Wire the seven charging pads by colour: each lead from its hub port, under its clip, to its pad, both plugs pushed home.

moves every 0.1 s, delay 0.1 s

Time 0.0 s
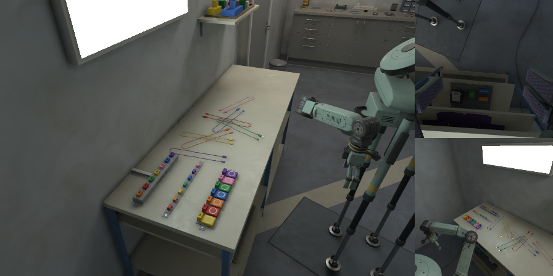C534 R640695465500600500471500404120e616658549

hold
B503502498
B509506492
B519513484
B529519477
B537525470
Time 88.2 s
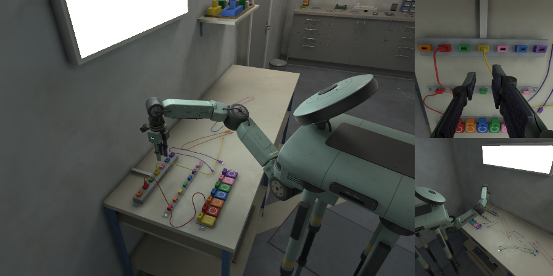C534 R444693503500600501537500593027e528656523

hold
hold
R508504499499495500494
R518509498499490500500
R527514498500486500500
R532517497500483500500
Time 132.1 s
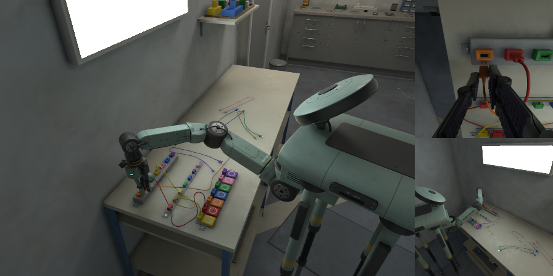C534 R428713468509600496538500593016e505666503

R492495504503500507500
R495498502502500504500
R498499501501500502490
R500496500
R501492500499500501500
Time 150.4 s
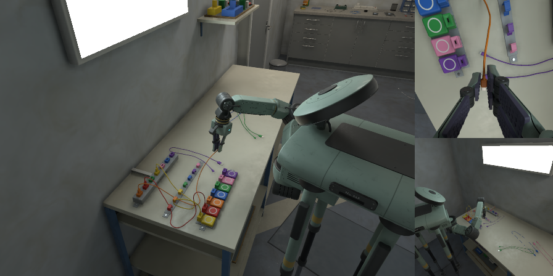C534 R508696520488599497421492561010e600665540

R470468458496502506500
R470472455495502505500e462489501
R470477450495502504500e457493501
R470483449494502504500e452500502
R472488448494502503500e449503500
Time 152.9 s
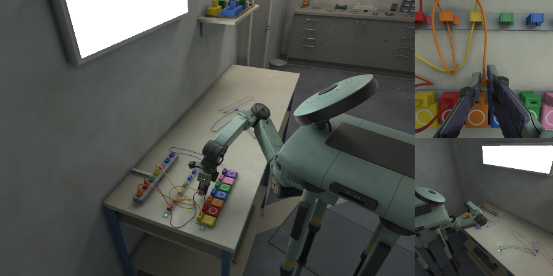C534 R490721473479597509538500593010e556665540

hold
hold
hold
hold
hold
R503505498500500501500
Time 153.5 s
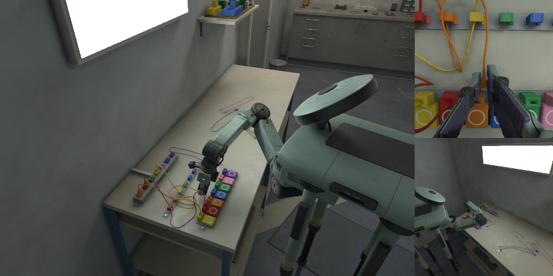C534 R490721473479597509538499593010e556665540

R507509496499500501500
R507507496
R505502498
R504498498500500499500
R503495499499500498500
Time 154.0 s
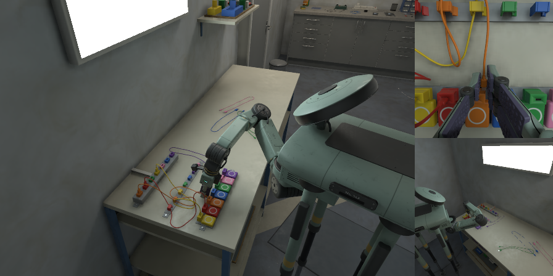C534 R493723472479597508538500593010e557665541

R503493498498500496500
R504491498498500494500
R505493498498500493500
R505496498497500493500
R505499498497500493507
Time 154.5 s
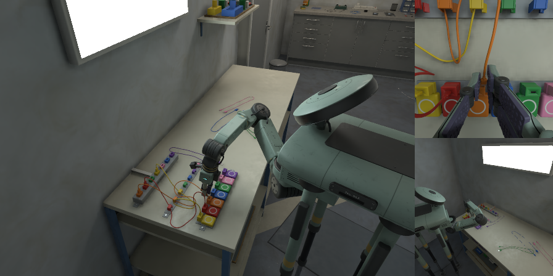C534 R494720471486599506538500592011e556665540

R505501498497500493500
R505502498498500493500
R504502498498500495500
R503501498498500496500
R502500499498500496500
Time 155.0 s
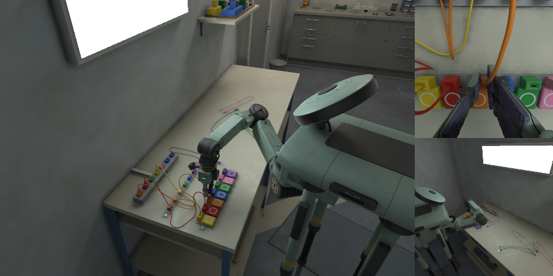C534 R495720471496600501538500592011e554666540

R502500499
R503500499
hold
hold
hold
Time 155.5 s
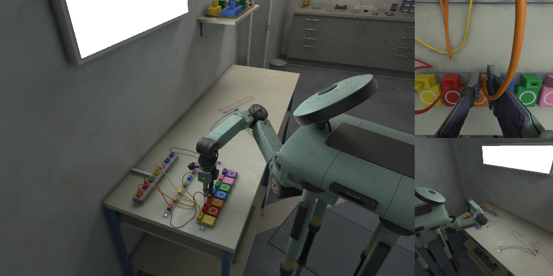C534 R496720470499600500538500592010e554666540

R499498501500500499490
R497495501499500499500
R497491500497500499500
R499489498493500499500
R503491496488500498500
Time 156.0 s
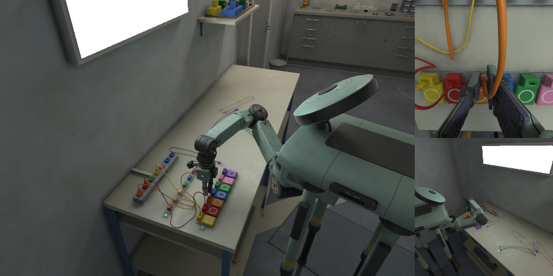C534 R495718470500600497538503592010e553666540

R506496494486500497500
R506501494487500497500
R505505495490500498500
R503506497
R501506499
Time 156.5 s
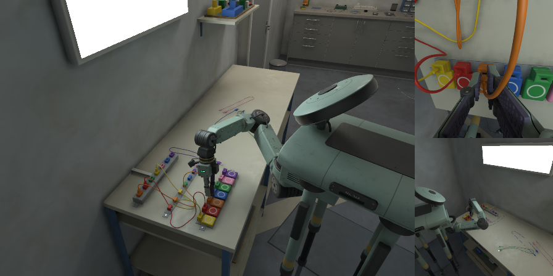C534 R498717468504597476539521590010e558676544

R500503500500500500500
hold
hold
R499502501
R498502501
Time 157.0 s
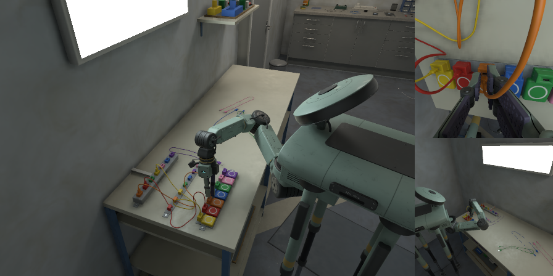C534 R498718468504597475538521590010e558677545

R497502502
R496502503501500501500
R499502503502500503500
R501501503505501505500
R501500502511501506500
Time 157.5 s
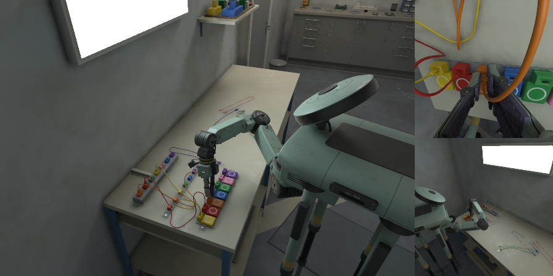C534 R498718468503597476538521590010e558677545

R502500501515501504500
R501501499516500501500
R500502498514500499500
R500504499509500498500
R500505500e492498497
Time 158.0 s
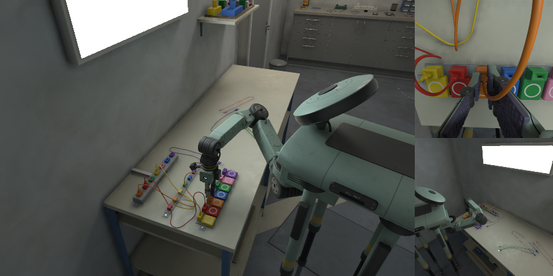C534 R498718467499600498538502593010e554665540

hold
R500504501
hold
hold
R500506501
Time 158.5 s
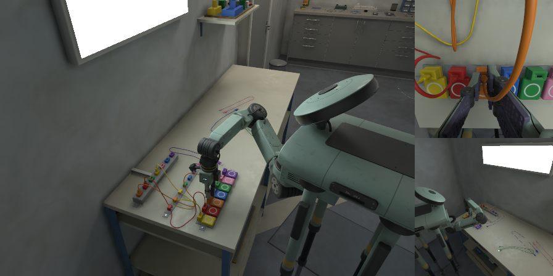C534 R498718467500600500538501593010e552664539

R500508501
R500510500
R501510500
hold
hold
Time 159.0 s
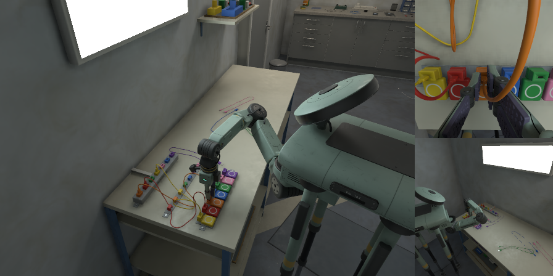C534 R498719466499600500538500593010e551665539

R501504501
R501500501
R501499500
R501498500
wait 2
R501499501500500500513
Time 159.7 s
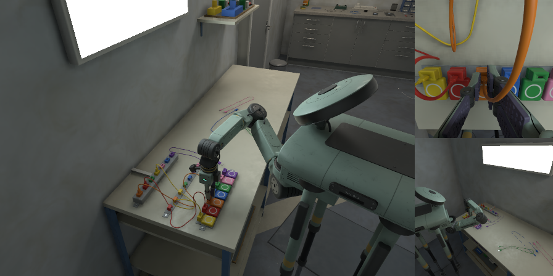C534 R498719466499600500538500593010e552664539

R501500501
hold
hold
hold
hold
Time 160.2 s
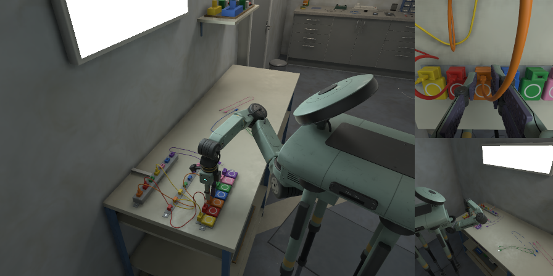C534 R498719467499600500538500593023e552665539

hold
R500488499
R500475499
R500463500
R500456500
R500451499e499482490
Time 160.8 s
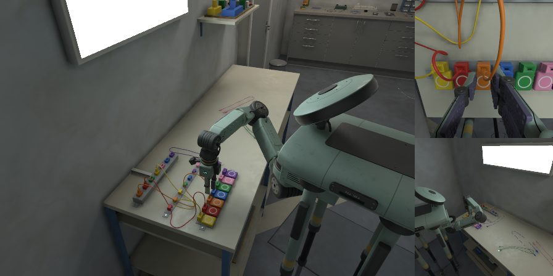C534 R498707467499600500538500592023e553661538

R500453499e498483490
R500462499e498485491
R500474500501500499500e499489493
R500487500
R499496500
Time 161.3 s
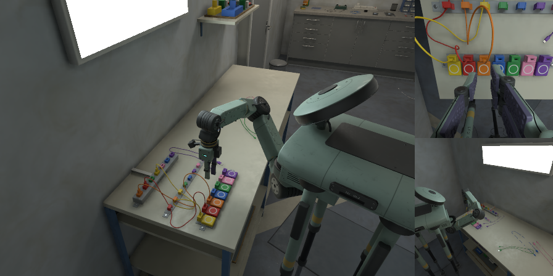C534 R498687466500600501538500593023e553652533

hold
R500500500
hold
B501497500
B504492500
B507485501
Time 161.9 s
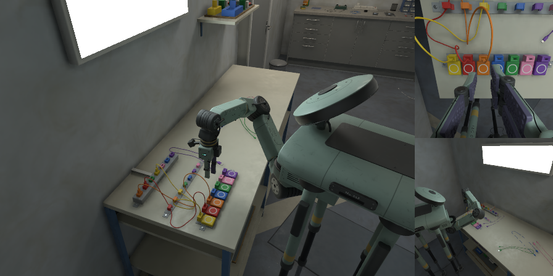C534 R498687467500600501538499593023e553652533

B509478501
B511473501
B514468501
B516464501
B517461501
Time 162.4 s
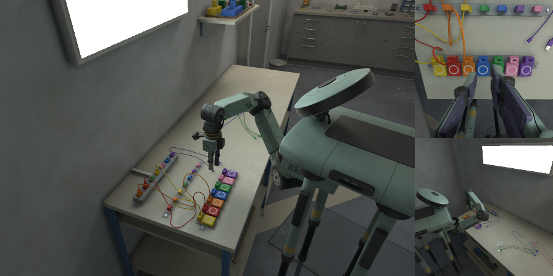C534 R502687481500600501538499593023e556652545

B517460502
B518459502
B518459502
B518459501
B516462501
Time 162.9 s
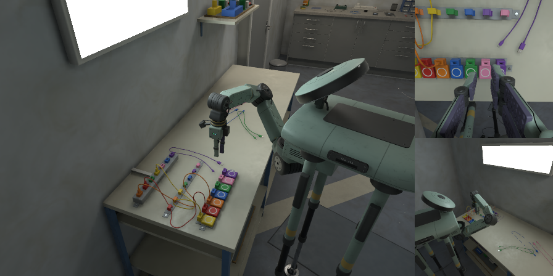C534 R509687503500600501537499593023e562652568

B515464501
B514468501
B512472501
B509479501
B507484501
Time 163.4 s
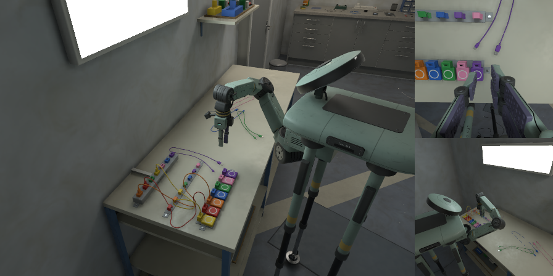C534 R514687521500600501537500593023e568652587

B504490501
hold
hold
hold
hold
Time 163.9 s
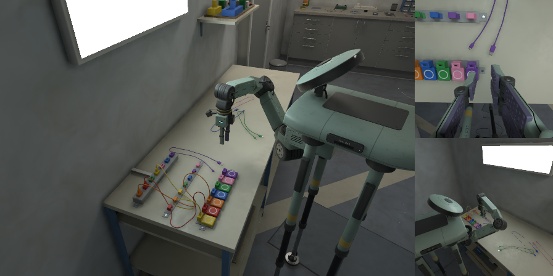C534 R515687524500600501536499593023e569652591

hold
hold
R501500501500499500520
R505502507500493500500
R511504514500486500500
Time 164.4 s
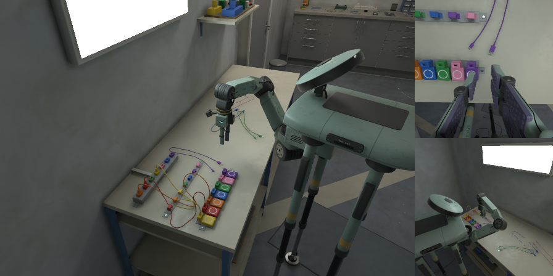C534 R515687524500600501535499594026e569652591

R517506523500479500500
R521508528500473500500e521527519
R524509531500469499500e536518517
R525509533500468499500e547509512
R525509533500468499500e551506508
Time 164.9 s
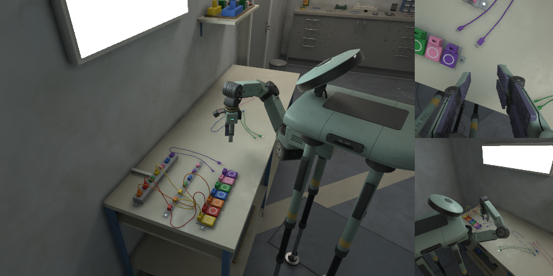C534 R526691538500600500490500599043e579663600

R524509531501469500500e550506505
R525509532501468500500e551507502
R525508533500468499500e549508499
R525508533500468499500e549507495
R524509532501468499500e548507493
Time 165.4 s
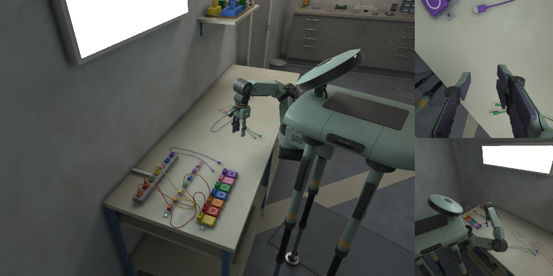C534 R539696556500600500437500577043e606667602

R524509531501468500500e546506489
R525509532500467500500e546508487
R524508532500468499500e542505485
R525509532501468499500e540505483
R524509532501468500500e537502480
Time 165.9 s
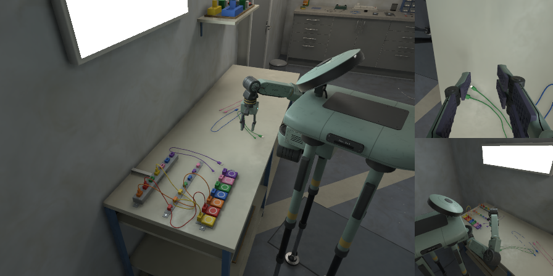C534 R552700573500600500404500529043e631672597

R524509532500468500500e535501479
R523511531500468500500e532499478
R521514528501468500500e528497478
R519517525501469500500e524494478
R517521522501469500500e521492478
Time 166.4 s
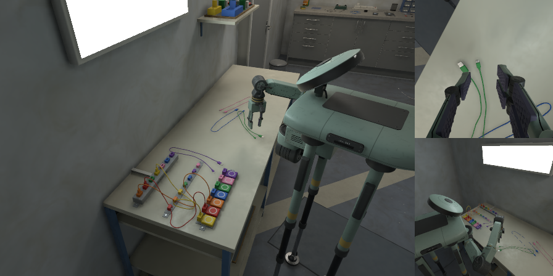C534 R564707589499600500404499471043e649673586

R515526519501469500500e515503486
R513529517501470500500e511519496
R509527512501475500500e507524501
R506522508501481500500
R503512504500489500500
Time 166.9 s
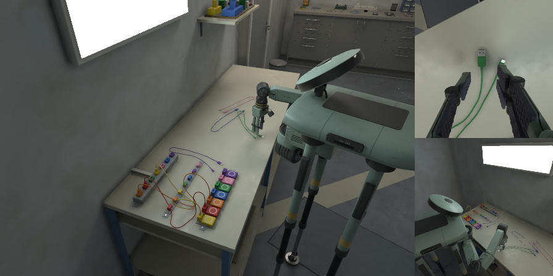C534 R571721598500600500431500428043e658678580

hold
hold
hold
hold
R502506497500505499482
R504512495500508499500
